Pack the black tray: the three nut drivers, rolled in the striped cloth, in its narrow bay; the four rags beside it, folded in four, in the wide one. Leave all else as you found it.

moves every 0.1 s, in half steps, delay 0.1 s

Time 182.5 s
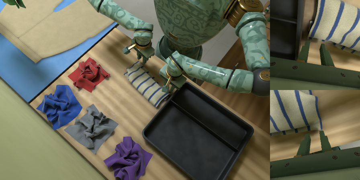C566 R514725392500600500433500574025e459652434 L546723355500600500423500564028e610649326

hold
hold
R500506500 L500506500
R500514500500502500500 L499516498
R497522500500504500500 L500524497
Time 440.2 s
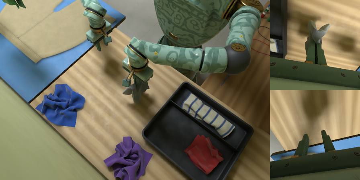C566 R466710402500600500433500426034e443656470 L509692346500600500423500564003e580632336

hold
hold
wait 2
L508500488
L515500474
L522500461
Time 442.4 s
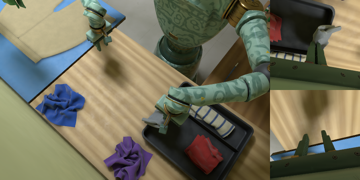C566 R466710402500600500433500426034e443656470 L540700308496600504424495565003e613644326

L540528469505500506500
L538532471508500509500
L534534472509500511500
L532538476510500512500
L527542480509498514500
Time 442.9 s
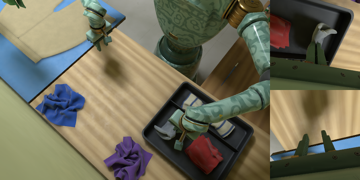C566 R466710401500600500433500426034e443656470 L550709299488599511425484564003e622651326

L524544482509498514500
L521544485512500514500
L515542487510500512500
L509532492508500509500
L506520498505500506500
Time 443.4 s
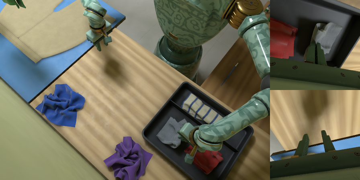C566 R466710401500600500433500426034e443656470 L555720295477595519427470561003e626658326

L503510500
L501502502501500502500
hold
hold
L495484504497500497500
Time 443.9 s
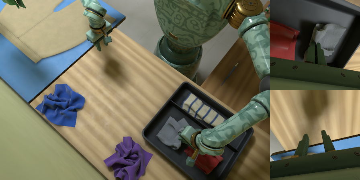C566 R466710401500600500433500426034e443656470 L556723294474594522428466561003e626660327

L491466508495500494500
L485450513491500489500
L480442517490500488500
L476438521488500486500
L472440523488500486500e475456498
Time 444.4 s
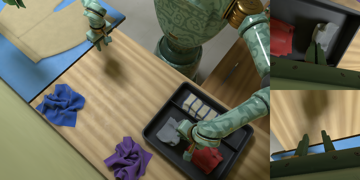C566 R466710402500600500433500426034e443656470 L553713297481597516426475562003e625655326

L471442524490500488500
L469442526491500489500
L466442528492500491500
L468446530492500491500
L465450532492500491500
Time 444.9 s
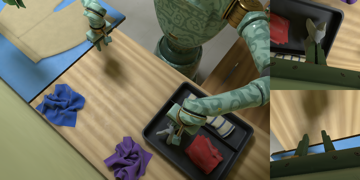C566 R466710401500600500433500426034e443657470 L544697304492600506424490564003e616644326

L459458535492500491500
L453472540495500494500
L449488542496500495500
L449502542
L457512539
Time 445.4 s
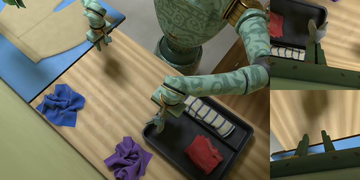C566 R466710402500600500433500426034e443657470 L532688314500600500423500564003e604636328

L477532522
L497548505
L505542496
L506528498
L504514499
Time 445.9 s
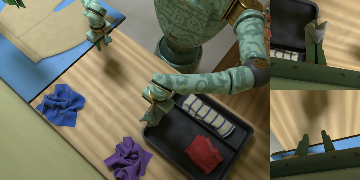C566 R466710401500600500433500426034e443657470 L527697318500600500423500564003e599640328

hold
hold
hold
hold
hold
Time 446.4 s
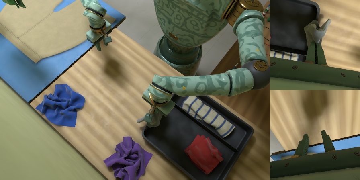C566 R466710402500600500433500426034e443657470 L527699318500600500423500564003e599641328

L504506499503500503500
L509516495505500506500
L514524491508500509500
L517530489512500514500
L518532487513500515500
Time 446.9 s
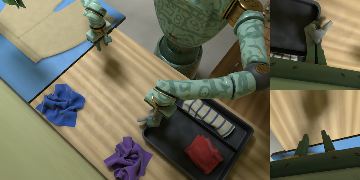C566 R466710401500600500433500426034e443657470 L529702317495600504423494564003e603644327

L520530486513500515500
L520526483513500515500
L521524482513500515500
L524522482512500514500
L526516481512500514500
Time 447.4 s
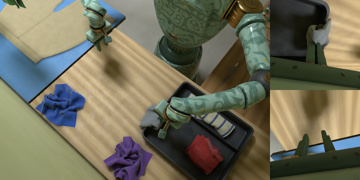C566 R466710402500600500433500426034e443657470 L535711312480596517426473562003e615654325

L527512480510500512500
L530512477509500511500
L530508477508500509500
L530508477508500509500
L529508478508500509500
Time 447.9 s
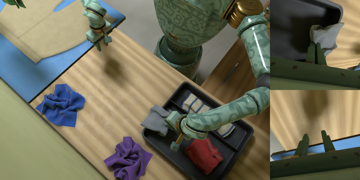C566 R466710401500600500433500426034e443657470 L542715306471592525429461559003e622658326

L528510477506500508500
L529512476505500506500
L529514478
L529520478501500502500
L527524480
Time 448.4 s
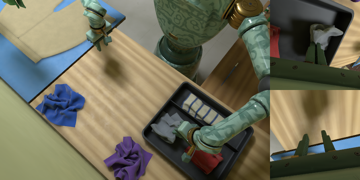C566 R466710401500600500433500426034e443657470 L550718299465589530432454557003e626662327

L524524479497500500500
L521522482495500497500
L517516489
L510512494497500497500
hold
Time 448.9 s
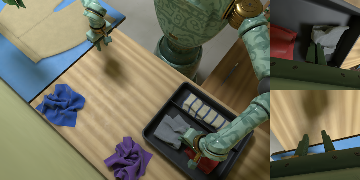C566 R466710402500600500433500426034e443657470 L556724294466590529432455558003e627664327

hold
hold
L504502499
L507506496499498498500
L508510494e500496500
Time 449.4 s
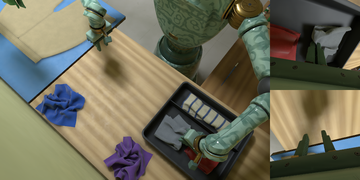C566 R466710402500600500433500426034e443657470 L557726293467590528431457558003e627664327

L508512494499500496500
L506508495
L506506498499500498500
hold
hold
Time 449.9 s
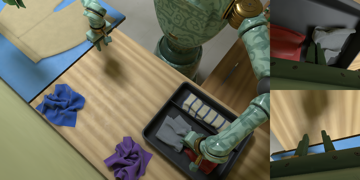C566 R466710402500600500433500426034e443657470 L558728292469591527430459558003e626664327

hold
L502500499495500494510
L502500499490500488517
L498494501483500483500
L498490501480500480500
L498474501485500482500
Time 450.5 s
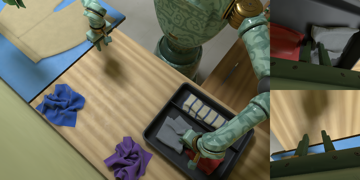C566 R466710401500600500433500426034e443657470 L558728292479596518426472562020e626661327

L498460504488500486500
L500454506490502488500
L499454508491506489504
L499454514492510491500
L499456517494512492500
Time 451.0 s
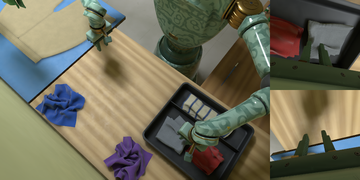C566 R466710401500600500433500426034e443657470 L558718293490599508425487565024e625656326

L500458521494512492500
L499460524494512492500
L499464524495512494500
L499468524495510494500
L501478520496508495500
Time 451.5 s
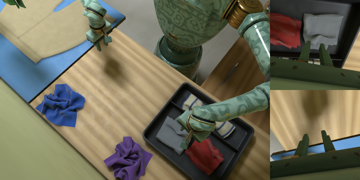C566 R466710402500600500433500426034e443657470 L558707299498600502432497574024e626650326

L500486516
L501492507499502498500
hold
hold
L497500503501508502503
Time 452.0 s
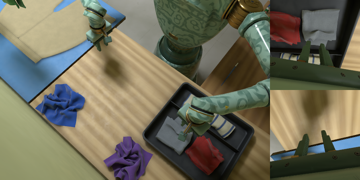C566 R466710401500600500433500426034e443657470 L558704302500600499436501576024e626648326

L494500505501518502500
L494502508500526500500
L494504508500532500500
L491504508500536500500
L491508508500536500500
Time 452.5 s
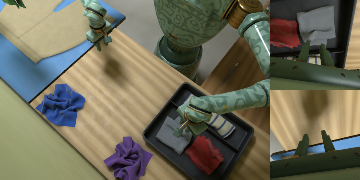C566 R466710402500600500433500426034e443657470 L556704303500600500451500587027e625649326

L491510508500536500500
L491510508500536500500
L491512508502534499500e492504499
L489514509500534500500
L489516509501534502500
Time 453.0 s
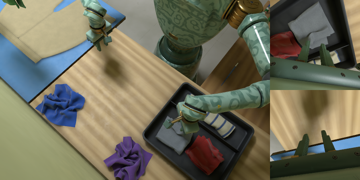C566 R466710401500600500433500426034e443657470 L553707305500600500484500599027e623651326

L491518508501536502500
L490518506500536500500
L491520508500534500503
L491520508500534500500
L489520509500536500500
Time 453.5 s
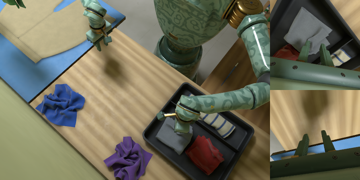C566 R466710402500600500433500426034e443657470 L550713307500600500521499598030e620656326

L489522509500536500500
L491524508500534500500
L488530507501534502500
L486536509501534502500
L491538508500530500500
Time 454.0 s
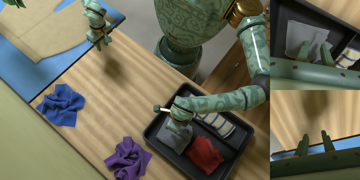C566 R466710402500600500433500426034e443657470 L547720309500600501550499587030e617661326

L495536504498522501500
L498526501498512501500
L501518502
L501508502500500500500
hold
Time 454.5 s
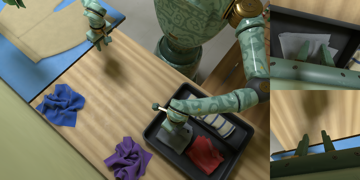C566 R466710401500600500433500426034e443657470 L546729310500600500564500576030e616666326

hold
hold
L500500500500500500494
L499500498500500500490
hold
L499498498500500500492
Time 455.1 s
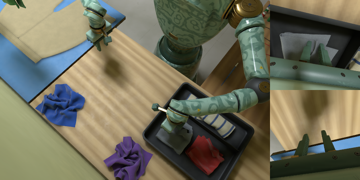C566 R466710402500600500433500426034e443657470 L545729310500600501564500577020e616666326

L497498497
L497500497500500500496
L499500498
L499500498500500500495
hold
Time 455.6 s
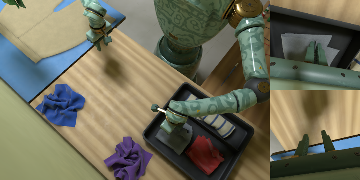C566 R466710402500600500433500426034e443657470 L545729309500600501564499576002e614666326

L499498498
hold
hold
hold
L503482500
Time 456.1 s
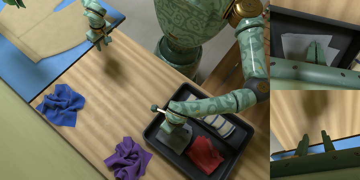C566 R466710402500600500433500426034e443657470 L544729309500600501564499576002e614666326

L505462496
L508442494
L509430492
L508426494498500501500
L505424496
